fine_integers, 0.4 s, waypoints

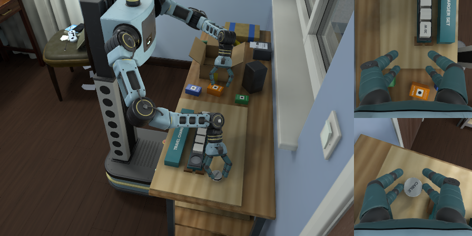R 515 -445 65, 22 -60 -77, -94 -35 0, 37, tips 19 -27 131, 19 26 131, -19 29 132, -19 -29 132. L 463 20 180, 0 -48 -88, -100 1 -1, 57, tips 19 37 131, 19 -37 131, -19 -37 131, -19 37 131. Base. Camera 500 -1156 1045, -16 71 -69, 98 22 0
51469,-44473,6501,21612,-15034,7850,3669,1858,-2676,13078,1857,2613,13110,-1857,2876,13157,-1857,-2913,13162,46305,2000,18035,19349,-19494,5047,5738,1858,3682,13107,1857,-3676,13086,-1857,-3653,13099,-1857,3657,13118,0,0,0

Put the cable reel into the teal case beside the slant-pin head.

48319,-42687,9986,21810,-14843,7899,3772,1857,-2712,13083,1857,2717,13099,-1857,2572,13036,-1857,-2614,13063,46262,2019,18058,19354,-19499,5049,5748,1858,3732,13105,1857,-3711,13087,-1857,-3637,13126,-1857,3689,13120,-4,-7,1
